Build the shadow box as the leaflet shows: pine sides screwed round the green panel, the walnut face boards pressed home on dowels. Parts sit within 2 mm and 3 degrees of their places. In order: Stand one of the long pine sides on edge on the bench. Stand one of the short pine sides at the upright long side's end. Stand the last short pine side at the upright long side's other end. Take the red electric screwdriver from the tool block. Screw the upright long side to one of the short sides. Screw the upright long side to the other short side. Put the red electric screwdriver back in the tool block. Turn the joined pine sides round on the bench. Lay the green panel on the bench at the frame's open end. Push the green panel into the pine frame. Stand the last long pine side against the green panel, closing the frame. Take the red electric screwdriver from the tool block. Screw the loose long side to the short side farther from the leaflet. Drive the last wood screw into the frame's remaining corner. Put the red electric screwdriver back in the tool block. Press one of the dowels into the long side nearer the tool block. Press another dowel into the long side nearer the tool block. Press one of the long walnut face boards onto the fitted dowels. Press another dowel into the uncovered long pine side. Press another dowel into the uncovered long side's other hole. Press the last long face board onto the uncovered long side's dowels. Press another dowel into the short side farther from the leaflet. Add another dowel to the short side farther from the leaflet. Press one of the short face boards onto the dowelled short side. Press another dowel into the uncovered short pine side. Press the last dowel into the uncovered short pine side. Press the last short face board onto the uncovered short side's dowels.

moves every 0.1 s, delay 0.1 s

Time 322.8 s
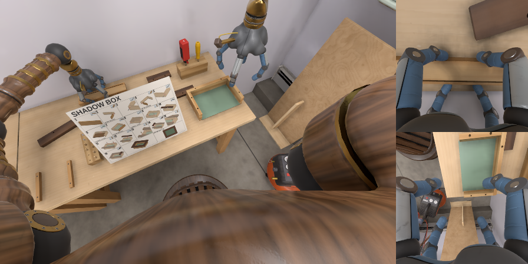C565 R540611372499600500543501590116t500432679i568500679m500568679r432500679e636525330 L348679399498600505465504406089t500555678i555503678m497447678r445497678e349589292

R484485505499504507500t500512500i488500500m500488500r512500500 L507458498499498499500
R480483507499504508500t500512500i488500500m500488500r512500500 L516452497498496497500i484492496m507515496r518510495e497477505
R478482508499505508500t500512500i488500500m500488500r513500500 L527454497496493494500
R477482508499505509500t500513500i488500500m500488500r513500500 L536461496495490492500i484491496m508515496r518511495
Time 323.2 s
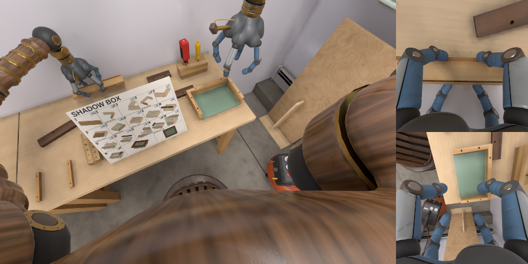C565 R531604376488599499549507587084t500449679i553500679m500553679r447500679e635526332 L355660398502600502472502404089t500555678i555502678m497447678r445497678e347580293

R477483508499505509500t500513500i488500500m500488500r513500500 L542466495494489491500
R478482507499505509500t500506500i488500500m500488500r507500500 L543468494494489491500i484491496r518512495e507492513
R478482508499505509500t500505500i495500500m500494500r506500500 L545469494493489491500e508492512
R478482507500505509500t500501500m500499500r502500500 L545469494493488490500e509495514
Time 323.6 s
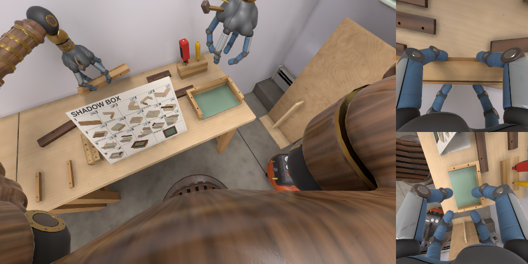C565 R521596379474597498554516583060t500460679i540500679m500539679r459500679e633528335 L374646396514599494489496401089t500555678i555502678m497447678r445498678e348577296

R478482507500504509500t500508497i491500496m500491496r511500496 L545469495494488490500i484490496m509515496r518513495e508496512
R477482507499504509500t500502500i497500500m500498500r503500500 L545469495494489491500e508496511
R477482508499505509500t500505499i493500498m500493498r507500498 L545469494494489490500e508499511
R478483508499505509500t500498501i502500501m500502501r497500501 L545469494494489490500i484490495m510515496e508499511
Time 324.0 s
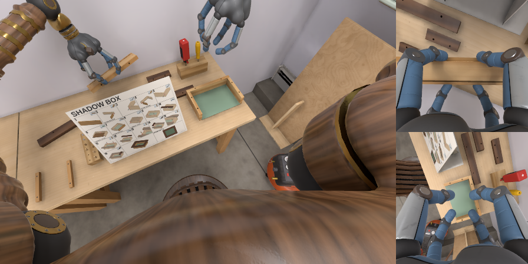C565 R511589383464593499557523579051t500465678i536500678m500536678r465500678e631530337 L391635394526596490503489401089t500555678i555502678m497447678r445498678e350575298

R478482507499505509500i502500501m500502501 L544470493493488490500e508499511
R478482507499505509500 L545470493493488490500e507501508
R478482507499505509500 L545469494494489490500i484489496m511515496e507501508
R477482507500505509500 L544469494494489490500e507500509
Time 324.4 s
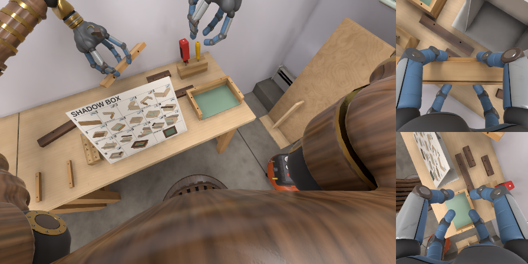C565 R500581387450587501559533573054t500463679i537500679m500537679r463500678e628532341 L414620391543589487520477405089t500555678i555501678m497447678r445498678e352574301

R477483507500505509500 L544470494494488490500e506502507
R477483507499505509500 L544470494494488490500i484489495m512516496e506502507
R476485507499505509500 L544469493494489490500e506501507
R474488507500504508500 L544469493494489490500
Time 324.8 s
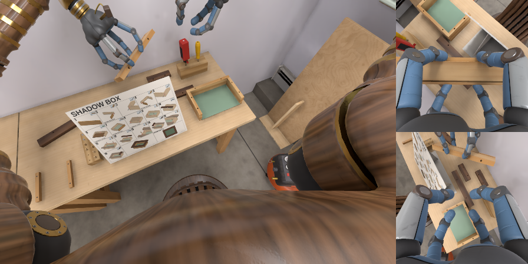C565 R489573391440580504560542568054t500463679i537500679m500537679r463500678e625533344 L433607388556582488533464413089t500555678i555501678m497447678r445498678e353573303

R473494506500504507500 L544470493494488490500
R473501505500503506500 L543471494495489491500
R478507503500502504500 L537474494496491492500e504501504
R485509501500501502500 L529480495496493493500e503500503
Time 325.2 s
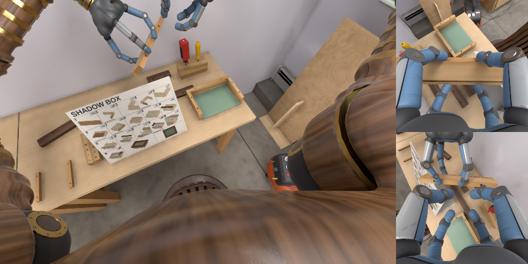C565 R477573394434575506559547565054t500463679i537500679m500537679r463500678e619535349 L452595386567574492542453422089t500555678i555501678m497447678r445498678e355574305

R493506499 L515489497498495496500
L505495498
hold
hold
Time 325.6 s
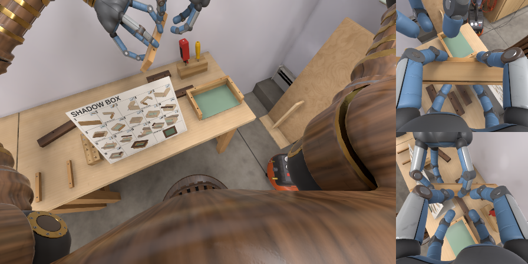C565 R476575394433574506559548565054t500463679i537500679m500537679r463500678e618536350 L456592386570571493544450425089t500555678i555501678m497446678r445498678e355573305

L500499499500501499500
hold
R497503499
R492509499 Lt499488497m513516495
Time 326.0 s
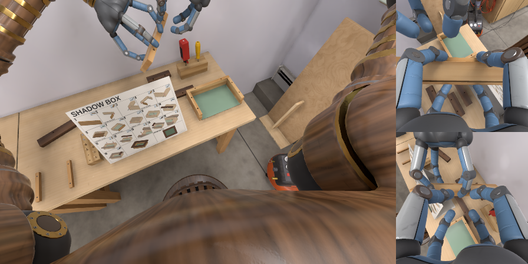C565 R476575395433574506559548565054t500463679i537500679m500537679r463500678e618536350 L456592386570571493542450425089t500555678i555501678m497446678r445498678e355574305

R486514499501501500500
R483518500
R483519500
R484518499500500501500 L500499499
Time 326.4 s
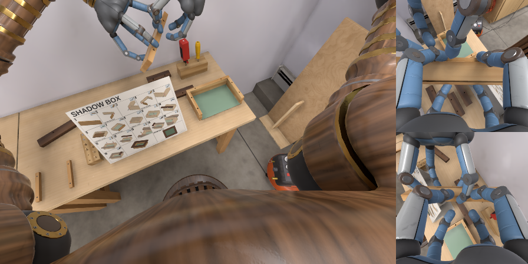C565 R469582395433574507559547565054t500463679i537502679m500537679r463500678e615537353 L456592386570571493543450425089t500555678i555501678m497446678r445498679e355574305

R486515499i500498500 L500499499
R490511500
R494506499
hold
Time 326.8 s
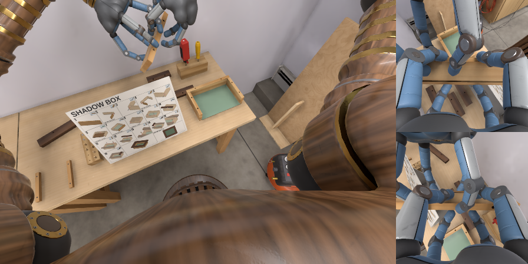C565 R464589396433574507559548565054t500463679i537500679m500537679r463500678e611540356 L456592386570571493543450425089t500555678i555501678m497447678r445498678e355574305

hold
R500499499
hold
Rt500504500i495500500m500495500r504500500
hold
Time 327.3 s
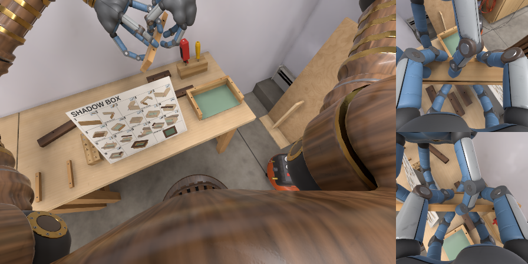C565 R463589396433573507559548565053t500463679i537500679m500537679r463500678e610540357 L456592386570571493543450425089t500555678i555501678m497447678r445498679e355574305

Rt500505500i495500500m500495500r504500500
Rt500505500i495500500m500495500r504500500
Rt500504500i495500500m500495500r504500500
Rt500505500i495500500m500495500r504500500
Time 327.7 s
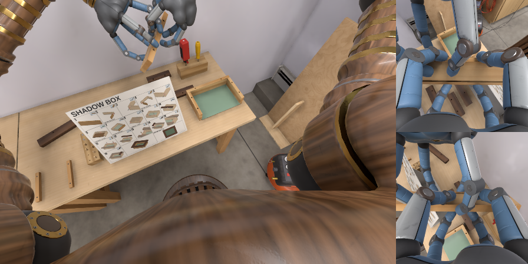C565 R464589396433573507559548565040t500470679i531500679m500530679r468500679e610540357 L456592386570571493543450425089t500555678i555501678m497447678r445498679e355574305

Rt500505500i495500500m500495500r504500500
Rt500505500i495500500m500495500r504500500
Rt500505500i495500500m500495500r504500500
Rt500499500i494500500m500499500r505500500
